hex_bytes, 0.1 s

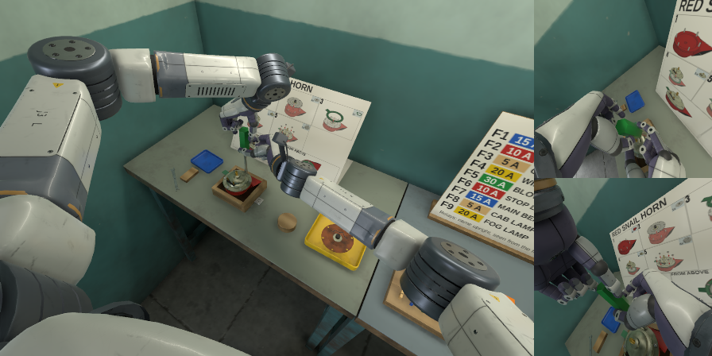R -63 480 557, -88 31 36, 38 0 93, 11, tips 15 30 124, 15 65 125, 6 45 62, -10 42 56, -22 42 51. L -68 437 561, 1 100 1, 83 0 -56, 24, tips 15 -20 124, 15 -74 125, 7 -44 74, -10 -41 66, -22 -39 59. Base. Head 24 48. Camera 644, 0 74 67, 100 0 0

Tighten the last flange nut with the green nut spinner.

800800800800800800FFF8008008008008008008008008008008008008008008007F680480181A802569C0C800800800800800800800800800800800800800800800800800800800800
